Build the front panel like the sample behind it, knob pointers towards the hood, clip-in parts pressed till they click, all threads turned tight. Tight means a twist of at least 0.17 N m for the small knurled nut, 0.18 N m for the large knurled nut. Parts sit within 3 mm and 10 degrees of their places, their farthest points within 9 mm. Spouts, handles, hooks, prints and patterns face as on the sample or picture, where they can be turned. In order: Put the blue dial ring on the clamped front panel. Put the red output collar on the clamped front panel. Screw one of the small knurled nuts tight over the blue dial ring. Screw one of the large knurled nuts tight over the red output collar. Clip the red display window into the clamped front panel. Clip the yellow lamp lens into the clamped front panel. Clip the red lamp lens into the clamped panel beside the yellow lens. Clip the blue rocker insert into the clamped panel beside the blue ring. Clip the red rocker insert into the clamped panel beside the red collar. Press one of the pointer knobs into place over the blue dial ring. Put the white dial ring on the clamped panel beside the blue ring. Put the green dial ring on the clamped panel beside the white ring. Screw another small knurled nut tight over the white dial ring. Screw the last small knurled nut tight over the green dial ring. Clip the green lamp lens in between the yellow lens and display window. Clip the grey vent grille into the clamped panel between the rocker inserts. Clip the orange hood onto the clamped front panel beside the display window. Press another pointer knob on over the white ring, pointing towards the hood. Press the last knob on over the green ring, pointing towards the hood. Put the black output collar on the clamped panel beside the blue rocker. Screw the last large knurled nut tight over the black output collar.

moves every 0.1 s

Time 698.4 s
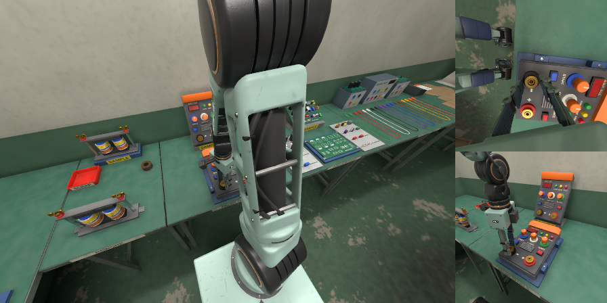C546 R492647347500600500426500567041e502506296

R500500500500445500500
R500500500499445501500
R500500500499445501500
R500500500500446501500
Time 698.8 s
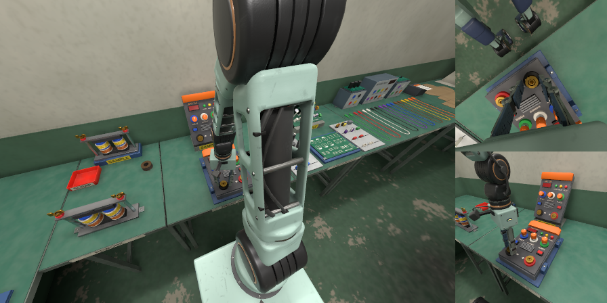C546 R492647347500600500400500490041e506506297

R500500500500445501500
R500500500500446500500
R499500500500446500500
R500500500500446500500
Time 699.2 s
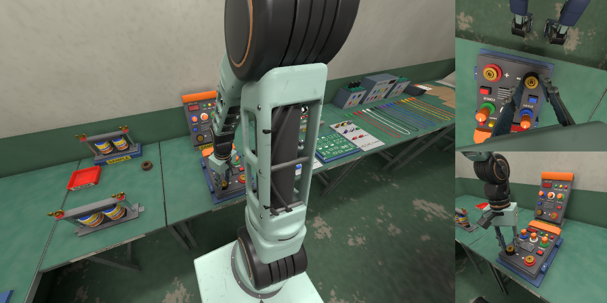C546 R492647347500600500441500420041e509506298

R500500500500446501500
R500500500499446501500
R500500500500446500500
R500500500500446501500
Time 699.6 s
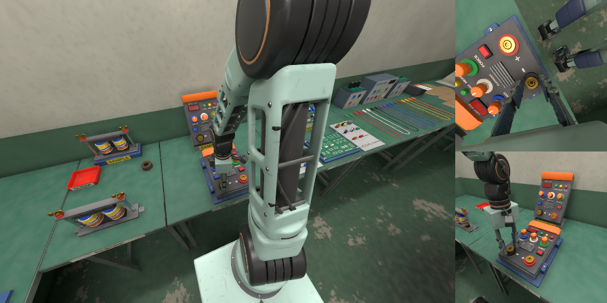C546 R492647347500600500519500402041e512506299

R500500499500446501500
R500500500500446501500
R499500500500445500500
R500500501500445500500e504501501
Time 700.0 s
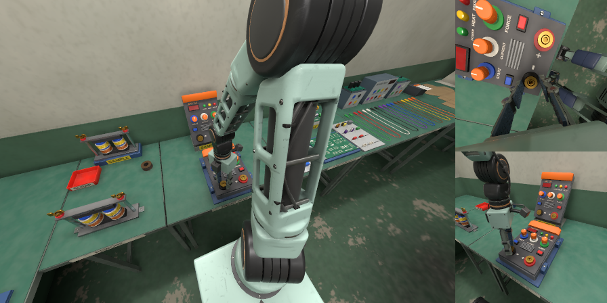C546 R492647347501600500585499448041e515507300

R500500500500446501500
R500500500500447501500
R500500500500454501500
R500500500500465501500
